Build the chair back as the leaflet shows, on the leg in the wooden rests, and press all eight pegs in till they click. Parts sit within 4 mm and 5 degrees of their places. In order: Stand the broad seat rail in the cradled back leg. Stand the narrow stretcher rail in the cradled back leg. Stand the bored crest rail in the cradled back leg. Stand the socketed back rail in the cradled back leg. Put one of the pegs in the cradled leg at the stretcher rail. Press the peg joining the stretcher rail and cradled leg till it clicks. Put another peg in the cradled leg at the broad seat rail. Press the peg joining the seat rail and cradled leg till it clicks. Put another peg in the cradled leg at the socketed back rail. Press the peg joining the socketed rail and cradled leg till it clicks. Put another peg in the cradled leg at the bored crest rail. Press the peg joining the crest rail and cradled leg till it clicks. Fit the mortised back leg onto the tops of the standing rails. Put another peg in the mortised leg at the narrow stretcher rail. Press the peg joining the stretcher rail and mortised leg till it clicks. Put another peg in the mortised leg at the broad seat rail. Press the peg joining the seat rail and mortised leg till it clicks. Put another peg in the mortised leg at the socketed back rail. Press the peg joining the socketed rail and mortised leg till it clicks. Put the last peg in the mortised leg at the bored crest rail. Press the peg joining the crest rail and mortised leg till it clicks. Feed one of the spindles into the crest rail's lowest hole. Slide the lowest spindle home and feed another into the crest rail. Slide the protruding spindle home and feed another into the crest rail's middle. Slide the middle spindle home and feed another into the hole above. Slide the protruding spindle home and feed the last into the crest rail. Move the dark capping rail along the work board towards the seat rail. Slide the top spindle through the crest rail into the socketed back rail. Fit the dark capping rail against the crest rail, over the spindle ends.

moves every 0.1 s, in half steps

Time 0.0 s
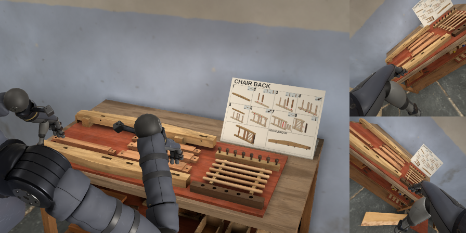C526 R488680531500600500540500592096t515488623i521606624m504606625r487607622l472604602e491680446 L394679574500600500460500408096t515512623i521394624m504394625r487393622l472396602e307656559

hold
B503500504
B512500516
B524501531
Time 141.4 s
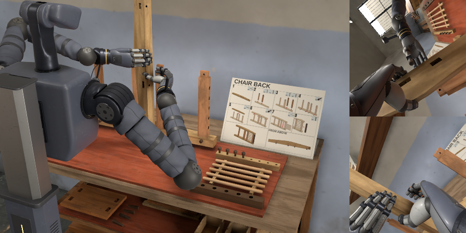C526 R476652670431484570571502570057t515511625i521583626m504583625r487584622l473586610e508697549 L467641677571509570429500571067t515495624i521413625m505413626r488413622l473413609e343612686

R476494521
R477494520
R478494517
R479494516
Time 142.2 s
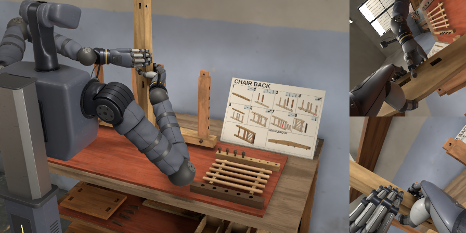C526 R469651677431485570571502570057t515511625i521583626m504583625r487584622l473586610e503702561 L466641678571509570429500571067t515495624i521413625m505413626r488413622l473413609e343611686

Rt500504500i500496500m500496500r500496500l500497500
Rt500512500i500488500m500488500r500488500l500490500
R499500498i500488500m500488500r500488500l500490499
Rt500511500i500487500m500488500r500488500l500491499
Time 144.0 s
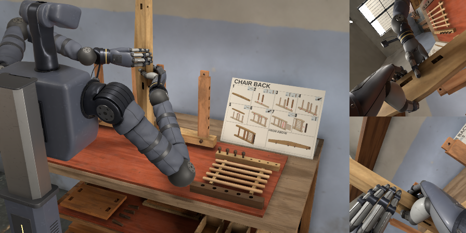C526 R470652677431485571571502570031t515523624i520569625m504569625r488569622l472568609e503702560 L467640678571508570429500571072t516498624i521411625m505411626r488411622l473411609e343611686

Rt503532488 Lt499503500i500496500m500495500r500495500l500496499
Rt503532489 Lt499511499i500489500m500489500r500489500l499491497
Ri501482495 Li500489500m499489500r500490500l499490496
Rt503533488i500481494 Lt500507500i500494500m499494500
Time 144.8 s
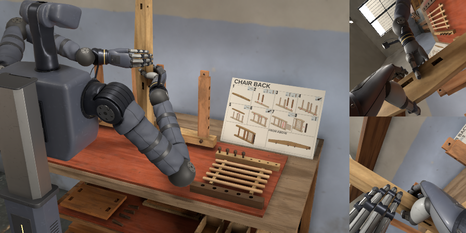C526 R470652677431485570571502570031t514523624i520569625m503569625r487569622l473568609e503702560 L464641675571509570430500571093t515507624i521400625m504400626r488399622l472399604e342611686

L445494460497498495500t500489500i500512500m500511500r499512500l501510504e462498494
L430496463492496488500t500489500e446520498
R496494498502506496500 L428498490486494478500t500490500i500510500m500511500r500512500l500507503e435560503
R496494501504516492500t505534487m501490497l500499500 L437502518484492472500t500496500i500504500m500505500r500505500l500506501e427586505
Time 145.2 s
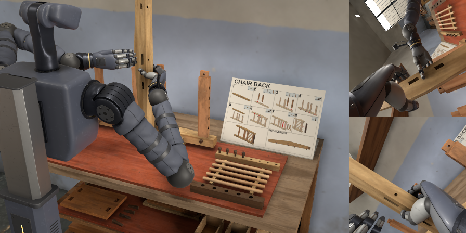C526 R470651676433485573573500568031t514523624i519569625m503569625r487569622l473568609e502703561 L450640671569506572428514568068t515495625i521413626m504412626r487413622l473409609e330617686

R492494503506524491500 L447504528484492472500t500496500i500504500m500505500r500504500e437586499
R491494504507530488500 L453504524486494476500t500497500l500503500e444572492
R491494501508532487500 L457504519487494477500t500500499i500499500m500500499e451564487
R493494500508534487500 L459502518487494477500t500493500i500504500m500502499e456558484
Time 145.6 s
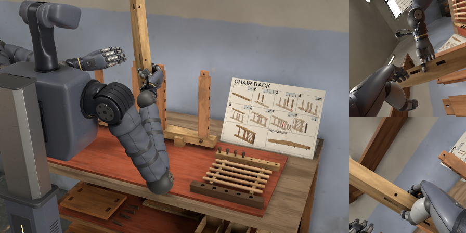C526 R469651678450487585586490549031t514523624i519569625m504569625r487569622l472568609e485714566 L440641677566502575429535561063t515493624i521415626m504415625r487415622l473413609e317633684

R491494501507534486500e400534523 L458502520486494476500t500498500i500501500m500501500e455550479
R489494502507534486500e418522521 L458504523486494476500t500493500i500504500m500503500
R488494503509534484500t506538485i501479493r500495499l499498500e437514518 L457504522487494477500t500502500i500498500m500500501
R491494504509534484500e451508516 L458502520487494477500t500502500m500499500
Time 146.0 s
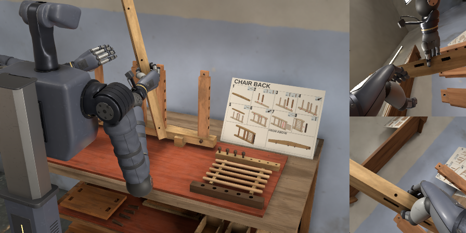C526 R468651679472487595594477525031t513523624i520569625m504569625r487569622l472568609e467719570 L430642682563499578435553554057t515488624i521417626m504416626r487415622l473413609e308643680

R492494503506534484500e464504519 L460502519486494478500i500498500m500499500
R491494504505532482500t507538485l500497500e483500521 L458502520486494478500
R492492506504530478500i500481494e502496525 L458502520487494477500
R492492506502530477500t507537486l500496499e520492527 L458502520487494477500
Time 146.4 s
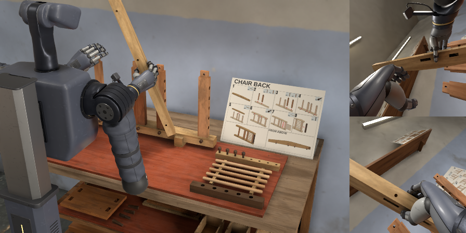C526 R467650680494486599593462501031t513523624i521568625m504569625r487569622l472568610e463719573 L421642687559497580443569544060t515491625i521416626m504416625r487415622l473413609e300648674

R492492506501530476500e535488532 L458502520487494477500
R492488506499528474500t507536487i499482495e545484535 L458502520485494477500
R493488507497526473500e550480539 L459504522485494477500
R493490507496524472500t507535487i499484495m500492497l500498500e554476538 L458502520487492477500
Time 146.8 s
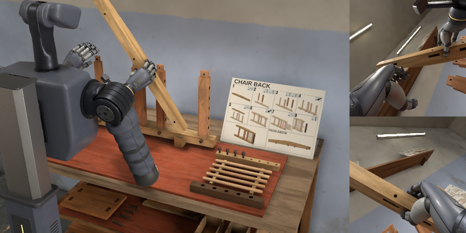C526 R466649682512487599581444483031t513522624i521567625m504568625r487568622l472567609e472716581 L412643692555497583455583533060t515491625i521416626m504416625r487415622l473413609e295650670

R494490509495522470500t507534488e549476534 L458502520487492477500
R494488509492520469500t507534489m501493498e531482525 L458502520486494478500
R492488510491516468500t508535488e512492514 L458502520486494478500
R489488509491512468500t509538486i500484495e504496507 L457500519487494477500
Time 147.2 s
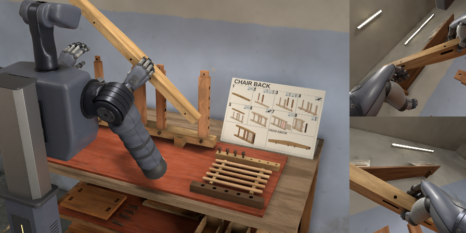C526 R465648685522490597562425478031t512521624i521566625m504567625r487568622l472567609e479712586 L403644697551497586468592522060t515491625i521416626m504416625r487415622l473413609e291651666

R492486510489508469500 L458502520487494477500
R492484510489506469500 L458502520486494478500
R492484510488506467500 L458502520486492478500
R492486510488506467500t510538486i499486496 L458502520487492477500
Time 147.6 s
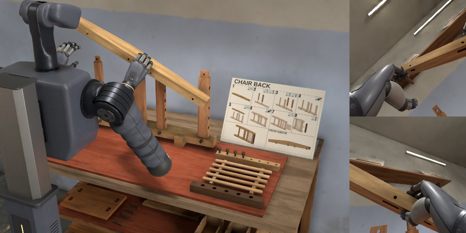C526 R464646687525493596539409483031t513520624i521566625m505567625r487568622l472568609e483710587 L393644702546498589484598510060t515491625i521416626m504416625r487415622l473413609e288651663

R491484511488504467500 L461500521487494477500
R489484512488502467500 L466498520487494480500
R491484511487500470500 L474496522489496483500
R492486510487500473500t511538487i500487496 L483494521492496488500
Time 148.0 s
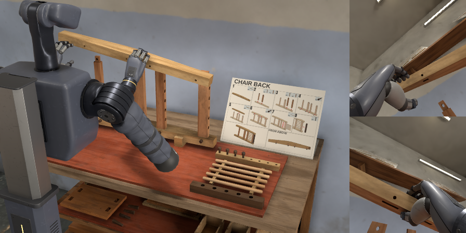C526 R462644691526498597515401494031t513520624i521565625m505567625r487568622l472568609e490706588 L387644708543500590498600501060t515491625i521416626m504416625r487415622l473413609e287650661

R494486506491500479500 L493490519496496493500
R495490503497500488500e521486506 L502486518
R498492501499500496500e512492504 L502490511
Rt511537487i499489496m499495498r500497499l498498500 L501496502
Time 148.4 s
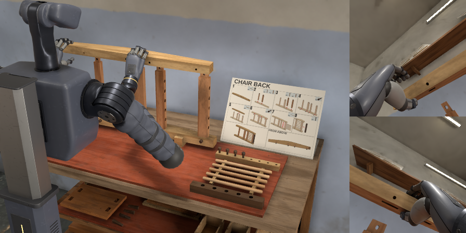C526 R461643692526499597505400498031t514520625i522565625m505567625r487568622l473567609e494703589 L387642711542500591500600500060t515491625i521416626m504416625r487415622l473413609e287650662

R498494497
Rt510536488l499498500
R498496497502500503500
R501496497t509539486i498487496l500497500
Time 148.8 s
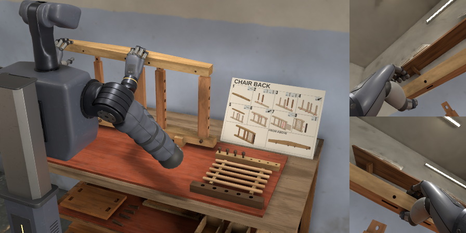C526 R461643692526499597506400497032t515520625i522565625m504567625r487567621l472567609e494703589 L387642711542500591500600500060t515491625i521416626m504416625r487415622l473413609e287650662

hold
hold
hold
L501496504506500501500
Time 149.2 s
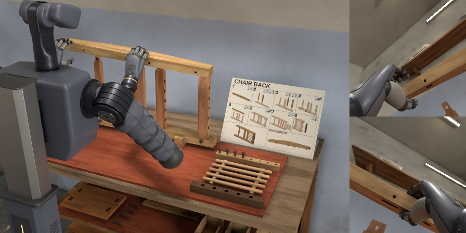C526 R461643692526499597506400497032t515520625i521566625m504567625r487567621l472566610e494703589 L387642711542500591500600500060t515491625i521416626m504416625r487415622l473413609e287650662

L504492514509498503500
Rl501499499 L509492521507498503500
L512496526504500502500
L513498527
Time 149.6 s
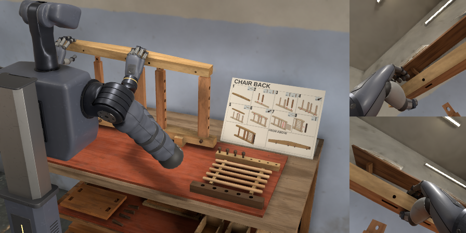C526 R461643692526499597506400497032t515520625i521566625m504567625r487567621l472567609e494703589 L389641717541497591497600505060t515491625i521416626m504416625r487415622l473413609e289651664

L512496526
L510496522
L508498519
L504498509
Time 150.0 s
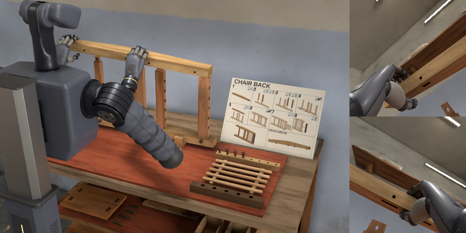C526 R461643692526499597506400497032t515520625i521566625m504567625r487567621l473567609e494703589 L391641722541497591497600505060t515491625i521416626m504416625r487415622l473413609e292652667

hold
hold
Lt500496500i500503500m500504500r500504500l500505500
Lt500488500i500511500m500512500r500512500l500513500
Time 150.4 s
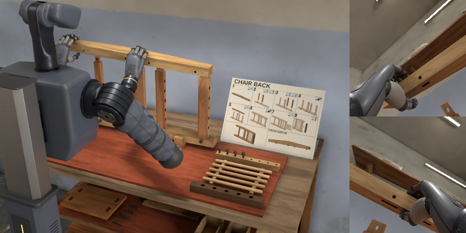C526 R461643692526499597506400497032t515520625i521566625m504567625r487567621l473567609e494703589 L391641722541497591498600505057t515489625i521417626m504418625r487417622l473416609e292652667

Li500511500m500512500r500512500l500513500
Lt500489500i500512500m500512500r500512500l500512500
Lt500490500i500512500m500511500r500511500l500505500
Lt500491500i500506500m500505500r500506500l500505500
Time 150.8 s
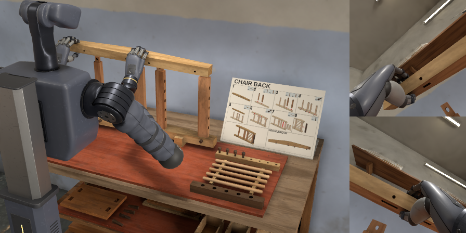C526 R461643692526499597506400497032t515520625i521565625m504567625r487567621l473567609e494703589 L391641722541497591497600505033t515479625i521431626m504431626r487431622l473429609e292652667

Lt500494498i500504499m500502499r500501499l500505500
Lt502475492i499510496m500504497r501504499
Lt504462485i499519494m500509496r501505498l500502500
Lt504457482i499521493m500511496l500502500
Lt504457482i499523492m501512496r500506498
Rt507539486l499499500 L499498498501500497500m501513496
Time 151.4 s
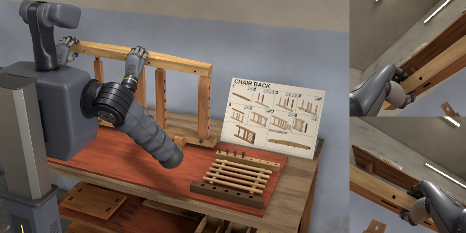C526 R461643692526499597506400497032t515520625i521566625m504567625r487567621l473567609e494703589 L391641722541497591497600505031t515477624i520432625m504431625r487431622l472432609e292652667

Ll501503500
Li500523492r501505499
Lt504460483i500522493m500512496
R500496500 L500498500t504463486i500520494m500511497
R506496513 L506504513499500498500t503464486i500519494m500510496l500503499
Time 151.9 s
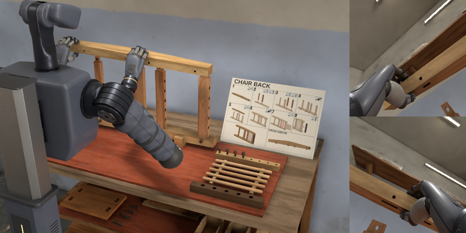C526 R461643692526499597506400497032t515520625i521566625m504567625r487567621l472567609e494703590 L392641723541496591498600505031t515477624i520432625m504431626r488431622l473432610e293652667

R514498529498500501500 L513510530496500498500t503465487i500518494e519500518
R522502548494500499500 L522516551495500496500t503467489i500518495m500510497r500504499
R527504559494500499500 L528518561494500494500i500517495m500509497l500502500
R526502557496500498500 L525520556494500494500t502468489
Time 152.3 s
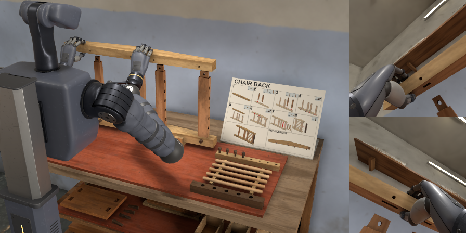C526 R466644704526502596504400501032t514520625i521566625m504567625r487567621l472567609e494700594 L397645734541499591500600501031t515478624i521432625m504431625r487431622l472432609e299654672

R520500544e508480523 L520518544495500496500i499516495
R510502527498500501500e507486514 L512514528
R505506511498500501500e502496503 L505512511499500498500t503467488i499517495m501509497
R501508502e498504497 L501512502t503465487i500518494m501510497
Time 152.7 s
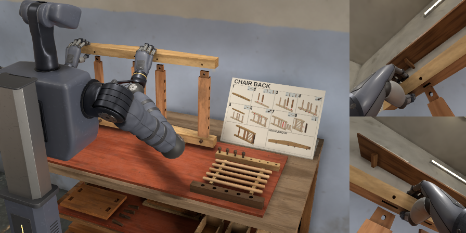C526 R469646710526504596503400503032t514520625i520566625m504567625r487568621l472568609e495698598 L399649740541500591501600499031t515478624i521432625m504431625r487431622l472432609e304656675

R499506498 L499510498t503464487i500519494r500505499
R499504498 L499506498
hold
L499498496
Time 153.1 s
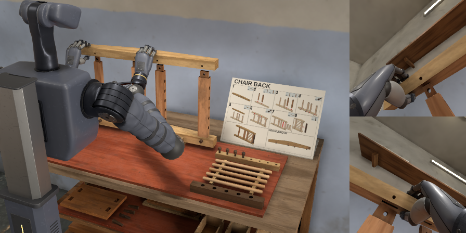C526 R469648710526504596503400503032t514520625i520566625m504567625r487568621l472568609e495698597 L399650740541500591501600499031t516478624i522432625m504431626r487431622l472432609e304657675

Ri500488497l500498500 Ll501503500
Lt503465487i499518494
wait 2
R499496496501498502500 L498498494
R499498496t508537487i499489497m500496499 L498496489502498499500
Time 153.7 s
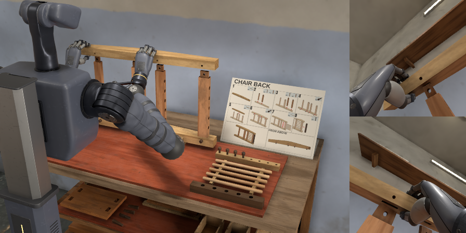C526 R469648710526504597503400503032t515520625i521566625m504567625r487568621l472567609e495698597 L399650740541500591501600499031t516478624i521432625m504432626r487432622l473432610e304657675

R499498496502498503500 L497496488
R499498496502496503500 L498496489500498500500
L498498494500498500500
L499498496
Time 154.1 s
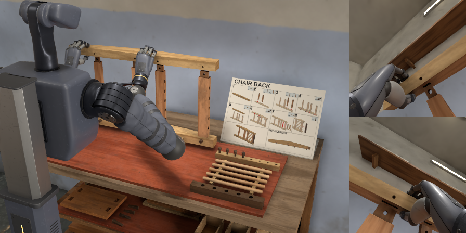C526 R469648709524503597503400503032t515520625i521566625m504567625r487568621l472567609e496698596 L399650738539500592500600500031t516478624i521432625m504432626r487431622l473432610e304657675

hold
hold
R498496497
R499500498503500501500t508536488i500489497 L501502497
R499502498 L502506499502500499500
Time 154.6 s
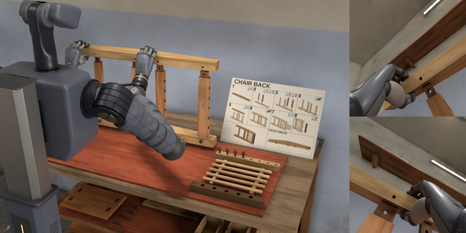C526 R469649709524503597503400502032t515520625i521566625m504567625r487568621l472567609e496698596 L399651738539500592500600500031t515478624i521432625m504432626r487431622l473432610e304657675

R499504498 L500508500
R499502498 L499506498
R499504498 L499508496
R499504498 L501512497
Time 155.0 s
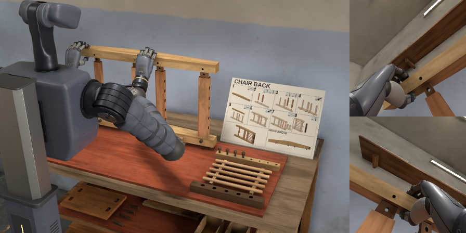C526 R469650709524502597503400502032t515520625i521566625m504567625r487568621l472567609e496699596 L399651738539499592500600501031t515477624i521431625m504431626r487431622l473431610e304658675

R500508500 L500516500
R500510500 L500518500
R499496503 L499500503500500500500i499521494m500512496r501507498l500504499
L501500504497500499500
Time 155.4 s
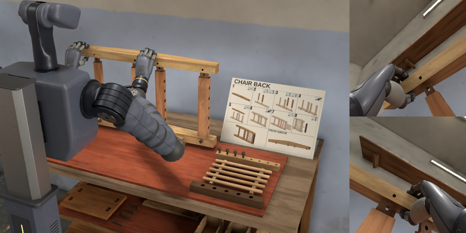C526 R469651709524503597502400502032t516521625i521567626m504568625r487569622l472568609e496699595 L399651738539499592499600502031t515476624i521431626m504430626r487430622l473431609e304658675

Rt506534488i499486496m501494498l501497499
hold
hold
hold
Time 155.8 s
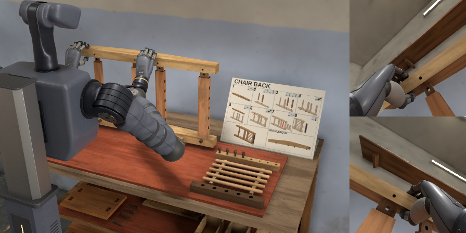C526 R469651709524503597503400502032t516521625i521567626m504568625r487568621l473568609e496699595 L399651738539499592500600501031t515476624i521431626m504430626r487430622l473430609e304658675

Rr501496499l500499500
R499494498t505536487 L500500500
R499490498503500501500 L499500498499500496500
R499488498 L499498498501500494500
